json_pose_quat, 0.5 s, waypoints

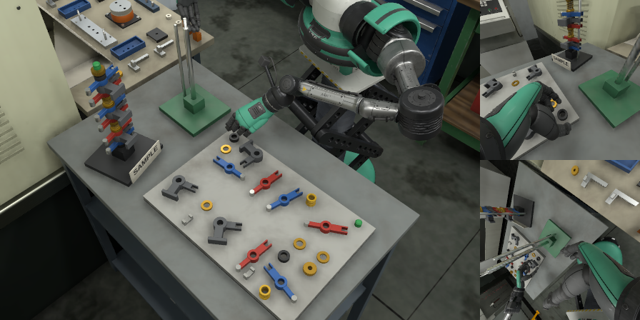R 404 -236 247, -2 99 -17, 40 -15 -90, 96, tips 15 -12 123, 21 106 124, 4 106 125, -13 107 122, -28 104 102. L 450 94 80, 5 -47 -88, -99 -11 0, 29, tips 15 -16 124, 15 -78 126, 6 -44 74, -10 -41 66, -22 -39 60. Base. Camera 918 925 1079, -31 -55 -77, -86 50 -1
{"right": {"position": [0.404, -0.236, 0.247], "rotation": [0.633, -0.746, -0.163, -0.126], "gripper": 0.096, "thumb": [0.015, -0.012, 0.123], "index": [0.021, 0.106, 0.124], "middle": [0.004, 0.106, 0.125], "ring": [-0.013, 0.107, 0.122], "little": [-0.028, 0.104, 0.102]}, "left": {"position": [0.450, 0.094, 0.080], "rotation": [0.163, 0.722, -0.648, 0.180], "gripper": 0.029, "thumb": [0.015, -0.016, 0.124], "index": [0.015, -0.078, 0.126], "middle": [0.006, -0.044, 0.074], "ring": [-0.010, -0.041, 0.066], "little": [-0.022, -0.039, 0.060]}, "base": [0.000, 0.000, 0.000]}

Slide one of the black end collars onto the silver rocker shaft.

{"left": {"position": [0.462, 0.097, 0.053], "rotation": [0.164, 0.719, -0.651, 0.179], "gripper": 0.030, "thumb": [0.014, -0.016, 0.125], "little": [-0.021, -0.039, 0.060]}}
